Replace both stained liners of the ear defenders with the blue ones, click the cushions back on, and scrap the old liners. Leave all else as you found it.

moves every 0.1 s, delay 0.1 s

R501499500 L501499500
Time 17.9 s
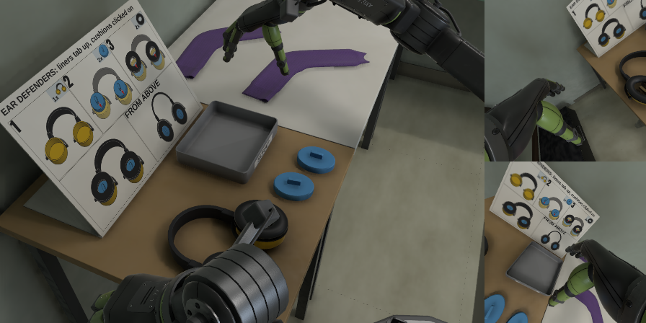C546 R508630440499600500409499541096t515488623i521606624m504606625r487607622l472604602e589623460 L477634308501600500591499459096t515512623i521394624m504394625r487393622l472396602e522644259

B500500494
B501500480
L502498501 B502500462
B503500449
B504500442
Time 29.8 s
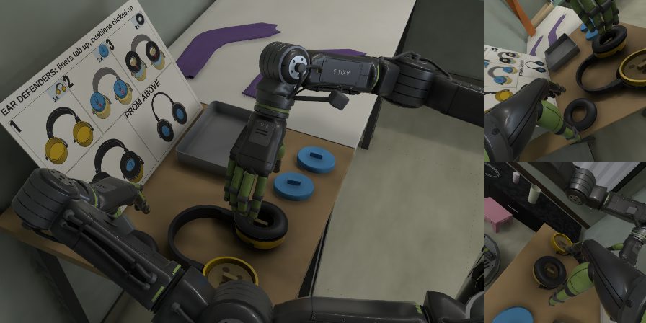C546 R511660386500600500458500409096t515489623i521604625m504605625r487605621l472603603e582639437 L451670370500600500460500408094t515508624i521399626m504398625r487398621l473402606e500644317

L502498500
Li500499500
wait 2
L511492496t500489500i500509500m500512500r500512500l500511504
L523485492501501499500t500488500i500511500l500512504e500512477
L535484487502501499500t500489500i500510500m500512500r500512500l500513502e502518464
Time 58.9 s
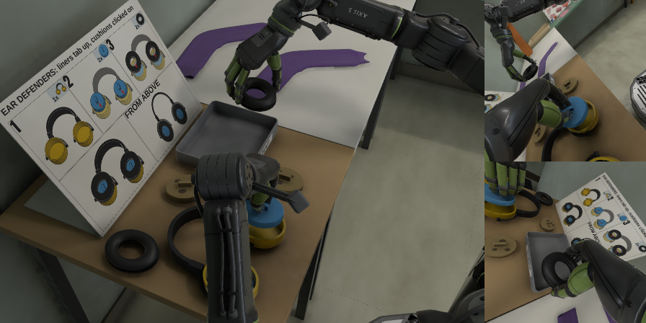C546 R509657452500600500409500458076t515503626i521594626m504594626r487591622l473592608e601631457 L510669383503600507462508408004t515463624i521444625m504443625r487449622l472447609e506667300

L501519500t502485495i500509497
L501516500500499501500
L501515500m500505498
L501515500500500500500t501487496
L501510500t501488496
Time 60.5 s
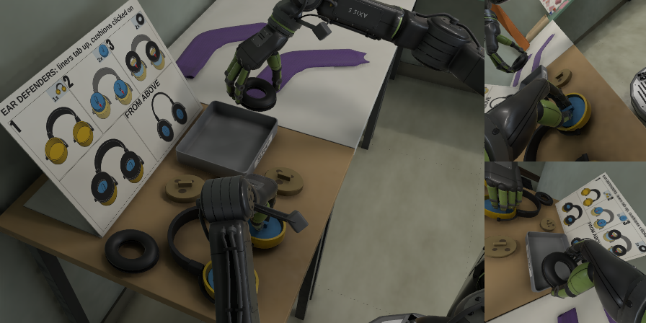C546 R509657452500600500409500458076t515503626i521594626m504594626r487591622l473592608e601631457 L510680383503600506463507407007t515464625i521443626m504442626r488448622l472446609e508672297

L502481499t500509500m500493500r500491500
R502498494500498500500 L495470498t500505500i500495500m500496500r500491500l500493500
R502498482500495500500 L483465496r500495500l500494500
R501498467500491500500 L468471493499501501500t500499500
R501498454500487500500 L455485490498501501500
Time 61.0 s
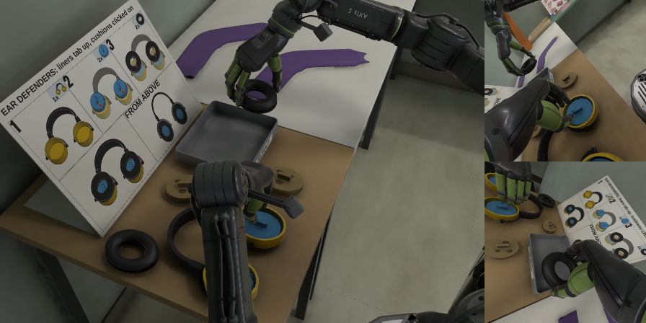C546 R509656447500600500412500453076t515503626i521594626m504594626r487591622l473592608e600631456 L504668382503600506463507407022t515472624i521435626m504435625r487435622l472434609e504664300

R501497447500484500500 L449496489498501501500
R501497444499483500500 L447499488
R501497443499484500500 L447500488498501501500
R502497443500484500500 L447500489498501502500
R502496445500484501500 L449500490498501502500
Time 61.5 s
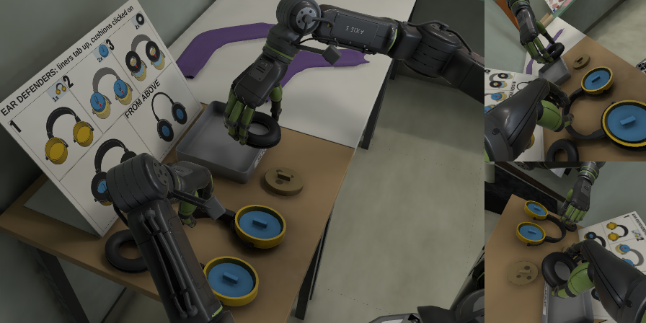C546 R509656417500600500430501429076t515503626i521594626m504594626r487591622l473592608e593632450 L475666375502600503461503408021t515471624i521435626m504435625r487435622l472432609e501655306

R502496446499484501500 L451500490
R502498447499484500500 L457500492499500502500
R501499447500484500500 L468500494
R502504457500487500500e485498479 L481499496499501502500
R502513476499493500500e494501491 L493498499
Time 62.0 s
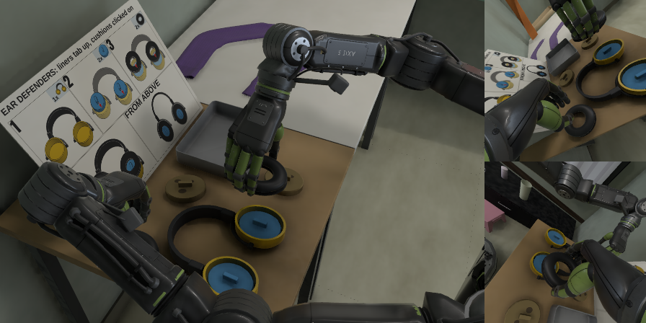C546 R510655387500600500454500411076t515503626i521594626m504594626r487591622l473592608e583631438 L452667370501600501460502408021t515471624i521435626m504435625r487435622l472432609e500642317

R502515493
R501508500
L501499500
L501499499
hold
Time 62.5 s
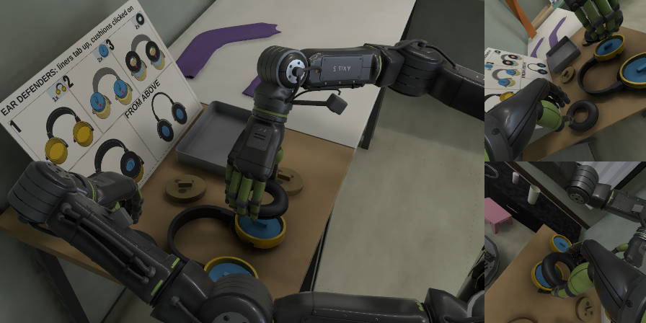C546 R510660383500600500458500409076t515503626i521594626m504594626r487591622l473592608e583632438 L451667370500600500460500409021t515471624i521435626m504435625r487435622l472432609e500641317

R502499500
hold
Rt501538496i498475500m500489500r502496500
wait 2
R502511500500499500500 Lt500511500i500489500m500489500r500489500l500489500
R503523500 Lt500523501i500477500m500483501r500482500l499479500
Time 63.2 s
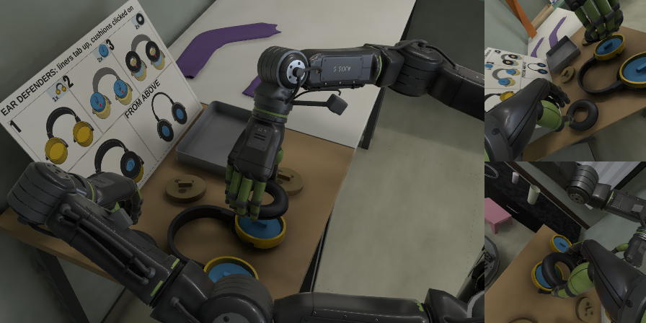C546 R510661383500600500458500409076t515503626i521594626m503594626r488591622l473592608e583633438 L451667370500600500460500409021t515471624i521435626m504435625r487435622l472432609e500641317

R503529500500499500500 Lt500533500i500467500m500467500r500472501l498472497
R502528500 Lt500529500i500471499m500472501r500475501l500479495
R502520499 Lt500520498m500478499r500481499l502487495
R502512499 Lr500487499l501491496
R502508500
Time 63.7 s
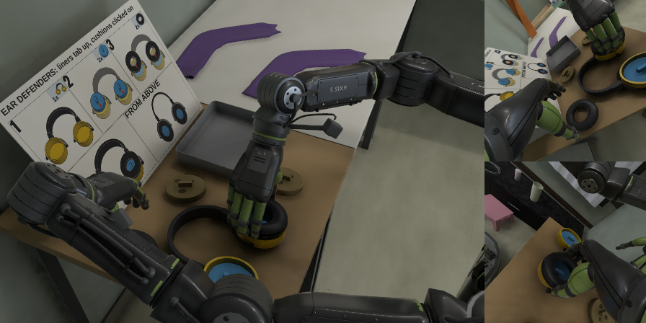C546 R510675383500600499459500409076t515503626i521594626m503594626r488591622l473592608e584641440 L451667370500600500460500409096t515509624i521396625m504398626r487400622l472400605e500641317

R501507501 Li500499500
R501505501
R501504501 L501501500
R501500501 L500512501
R501495501m502489500r500497500 L500523501
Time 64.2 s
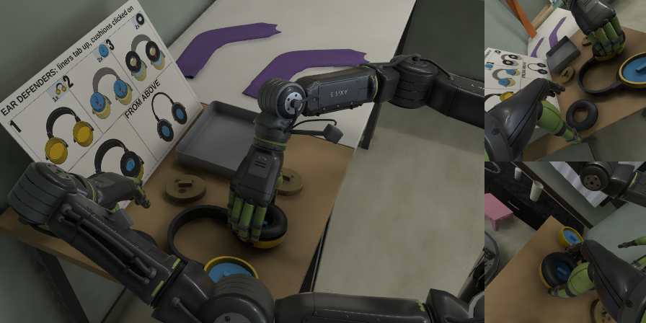C546 R511676383500600499459499409076t515503626i521594626m503594626r488591622l473592608e584641440 L451668370500600501460500409096t515511623i521397625m504396625r487395622l472398604e500642317

R501494501 L500531500
L500533500
L501528500
L502520500
L502510500
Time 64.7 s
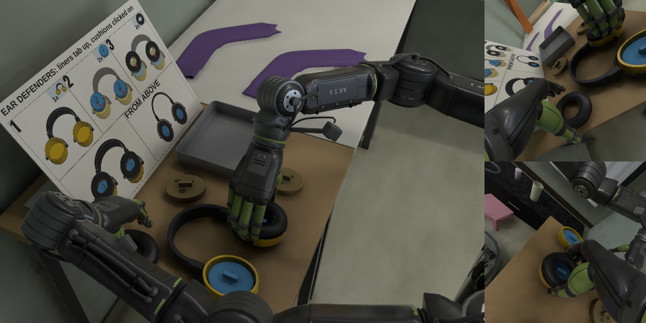C546 R510675383500600500459500409076t515503626i521594626m504594626r488592622l473592608e584640440 L450684370500600500459500409096t515511623i521397625m504396625r487395622l472398604e501651316

hold
L502499500
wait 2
R501501500t501529498i499482501m501491500 Lt500491501i500504500m500506500r500505500l500505503
R501504500t500510501i499494501m500497500r500499500l500501500 Lt500485501i500511500m500512500r500511500l500510505
Rt500499500i500501500m500501500r500501500 Li500510500m500512500r500511500
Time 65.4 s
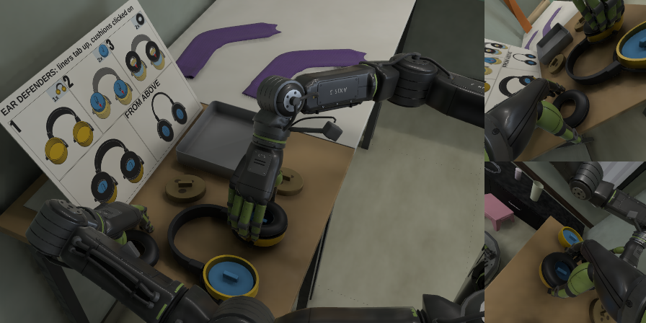C546 R510676383500600500459500409076t515503626i521594626m504595626r488592622l473592608e584641440 L450686370500600500459500409092t515506624i521400626m504399625r487397622l472401605e501652315

Rt500497500i500503500m500503500r500504500l500503499 Lt500496500i500507499m500505500r500511500
Rt500496500i500504500m500505500r500505500l500504498 Li500494500r500505500
R502497500i500503500 L501496500t501482501i500505501m500504500
R501486500t500498500i500502500m500504500r500506500l500505498 L502485500t502464498i499515501m500509500
R502475502499500500500t500496500i500502500r500506500l499507497 L503472500t502453492i499525500m500513499r500506500
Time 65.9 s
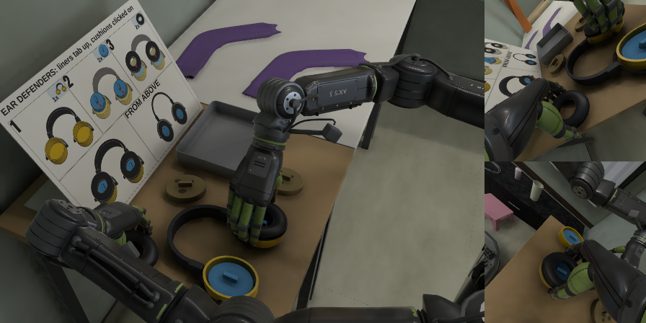C546 R510675383500600499459500409087t515498626i521599626m504599626r488597622l473594607e584640440 L450685370500600500460500409078t516498625i521404626m504406625r487408622l472409609e501651316

R507468511499500501500t500495499i500502499m500502499r500505500 L504458499t502456492m501514499
R512469524498499501500i500502499l499504498 L507450498t501457492m501515499r501507500
R517480539497499502500t500497499 L519451494r501507500e497486488
R522493549496500502500 L531458489499500500500e499500474
R523499550496500502500 L542473484e500509461
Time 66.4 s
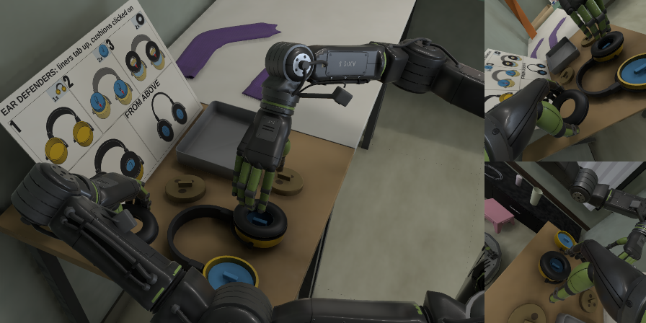C546 R516662396498600496460495409092t515493624i521598627m504602625r488602622l472601604e593637450 L455662368500600500460500409076t516496625i521405626m504405625r487409622l472409609e500644310

R521500546496499501500 L549485482500500500500e503511451
R515505533 L554493479e507511449
R509511519499500500500 L556495479e510510454
R505510508 L557497479e512508458
L555499481t499458492e513504461
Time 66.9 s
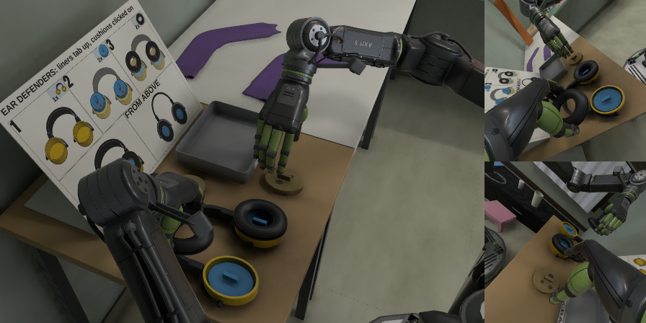C546 R523666414496599491460490409093t515492624i521598627m504602625r488602622l472601604e602642458 L483655358498600500460500409076t516496625i521405626m504405625r487409622l472409609e504649284

R501500501 L540507486500501498500
L520516493
L507514499
L503506501t500460494i500521501m501514499
Lt500462495i500520501m501513499
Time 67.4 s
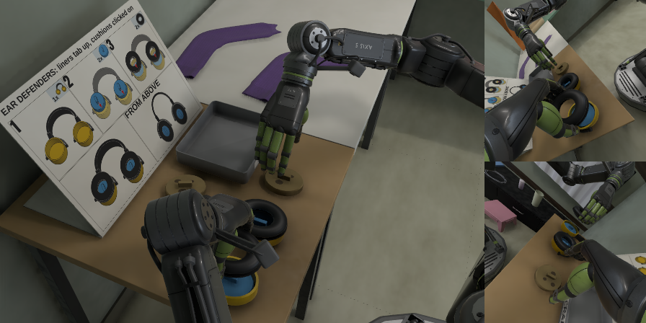C546 R523666415496600491460490409093t515492624i521598627m504602625r488602622l472601604e602642458 L497660354500600500459500409076t515496625i521405626m504406625r487409622l472409609e508651275

R502498500500500501500 Lt500464495i500519501
Lt500461494i499520501m501514499
Lt500459493i499521500
hold
hold
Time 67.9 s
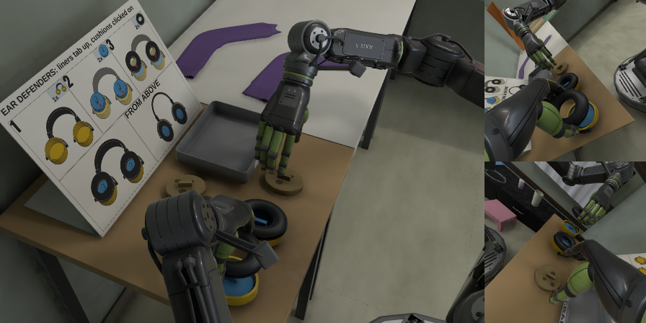C546 R523666415496599491460490409093t515492624i521598627m504602625r488602622l472601604e602642458 L497661354500600500459500409076t515496625i522405626m504406625r488409622l472409609e508651275

Rt500511500i500497499m500490500r500492500l500492504 L500512500500500501500t501460494i499520501
Rt500513500i500495499m500488500r500489500l500490504 L499526501500499502500t501461494
Rt500512500m500488500r500489500l500490504 L500532501t500462495i499519501m500513499
Rt500511500i500493499m500488500r500489500l500488502 L500531501
Rt500513500i500490499m500488500r500489500l500490500 L500524501500500501500
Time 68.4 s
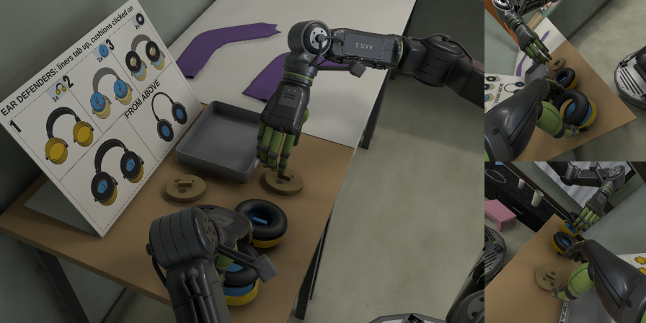C546 R523666415496599491460490409072t515505624i521592626m504590625r488591622l473588610e602642458 L496672354499600500460500409076t515496625i522405626m504406625r488409622l472409609e511654271

Rt500513500i500490500m500488500r500489500 L501515500t501461494i499520501
Rt500511500i500488500m500488500r500488500l500492499 L502509500
R501500500t500509500i500488500m500488500r500488500l500489500 L501507500t501459493i499521500m501514499
R501508499500499500500t500509500i500488500m500489500r500487500l500489500 L501505500
R501517499500498500500t500509500i500488500m500495500r500494500l500495500 L501503500
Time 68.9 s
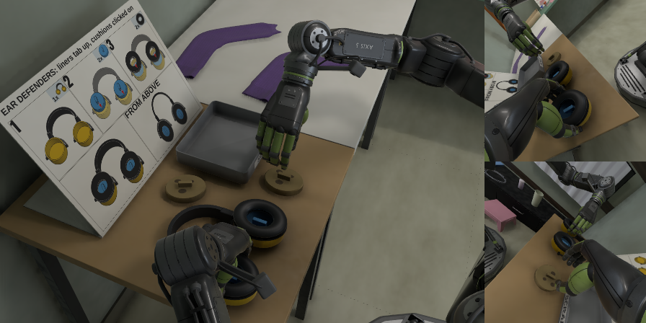C546 R524666415496599491460490409037t515521625i521575625m504571625r488573622l473572609e602643458 L496679354498600501460500409076t514497625i521406626m504406625r488409622l472409609e512655269

R500522499t500503500i500495500m500496500r500495500l500497500 L501499500t501461494i499519501m501513499
R500523499500499500500t500503500i500495500l500499500 L501495500t501462495
R501521499t501508498i500496499m500496499 L501494500t501464495i499518501m501512499
R502515500t500501500i500499500m500499500
R503508500t500501500i500499500
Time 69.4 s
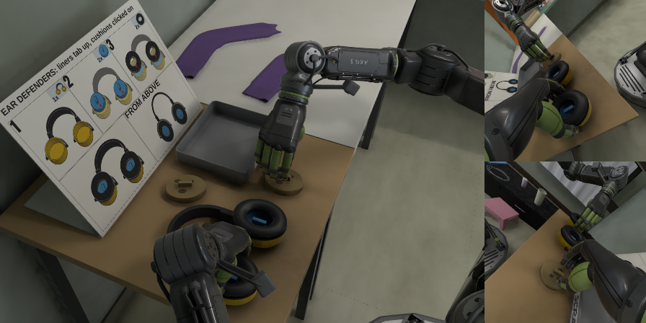C546 R523679414496599491462490408019t515531624i521564625m504564625r488566622l473567609e603649458 L496678354498600500460499409076t515497625i521405626m504406625r488409622l472409609e512655270

Rt499497500
Rt500499500
hold
hold
R501500500t500504500i500495500m500495500r500494500l500495500 L501501500t500482500i499509501m500506500r500503500
R501502500 L501503500t499500500i500501500m500501500r500500501
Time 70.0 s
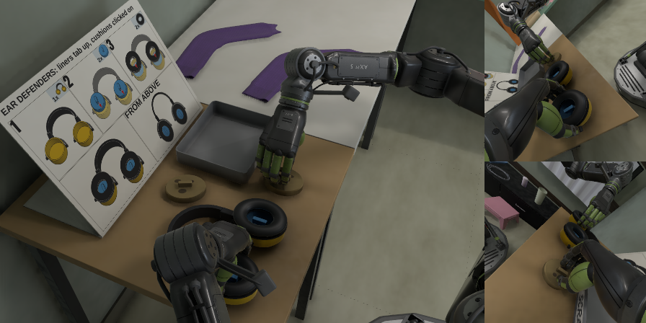C546 R523680414496599491462490408020t515529624i521564625m504564625r488565622l473566609e603649458 L496678354498600500460499409076t515497625i521405626m504406625r487409622l472409609e512655270

Rt500504500i500495500m500495500r500494499l500495500 L501502500t500502500i500498500m500498500r500498500l500498499
Rt500503501i500495500m500495500r500495499l500495500 Lt500503500i500496500m500496500r500496500l500496498
Rt500503501 Lt500511499i500491499m500490500r500489499l500492496
Rt500504501i500499500 L501496500t501511499
R501500501t500507497i500495498m500497498r500494500l500494500 L501483500t501507499i500498500m500496500l500493497
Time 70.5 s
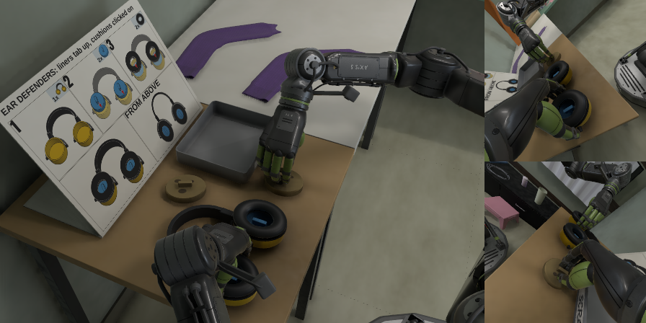C546 R523680414496599491462490408009t515534625i521558626m504558626r488557621l472559609e603649458 L496678354498600500460499409096t515508624i521396625m504397625r487399622l473406607e512655269

R501497501t502519492i499489496m501494497 L501469500r500498500l499493497
R501486500t502521490i499487495m501494497 L502465500t500499500l499494497
R501473501t502517493i499490496 L502468500m500501500
R498462506500502500500t502517493i499488495m500494497 L502481500t500499501
R493459514500506500500t502518493i499486495m500493497r500499500l500499500 L501493500
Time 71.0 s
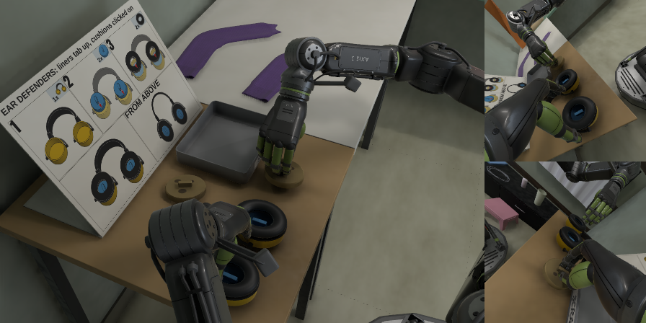C546 R523670415496599491461490408003t516539623i521557625m504556625r488552621l472554609e602644458 L496664354498600500460499409096t515509624i521398626m504397625r487397621l472400605e509652274

R484472528500514500500i499487495
R476489542500520500500t502517493
R473498549500522500500t501515494i500489496m500494498
R472500549500522501500t501513495i500490496m500495498
R474506545501522501500t501511496m500496498
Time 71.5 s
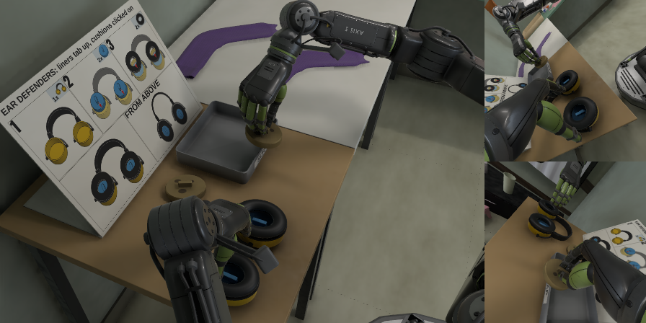C546 R509663437493599492432489427003t515538623i521556625m504556625r488551621l472553609e599637456 L496664354498600500460499409096t515508624i521398626m504397625r487397622l472401605e509652274

R478514540501519500500t501510497i500492497
R487526525501512500500t501509497
R495535509i500493498m501497499 L502499500
R500532502
R502522501t501510497
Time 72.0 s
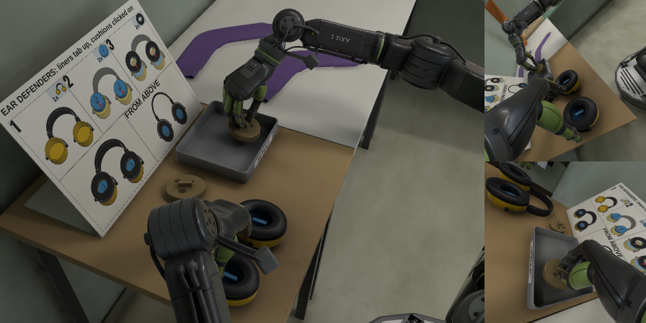C546 R502677448492599494420490441004t515537624i521556625m504556625r488551621l472553609e596642454 L496664354498600500460499409096t515508624i521398626m504397625r487397622l472401605e509652274

R502511500
hold
Rt501509497
Rt501508498i499494498
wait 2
Rt500504499i500497499m500498499 L496499511500497500500t500488500i500509500m500512500r500512500l500511504
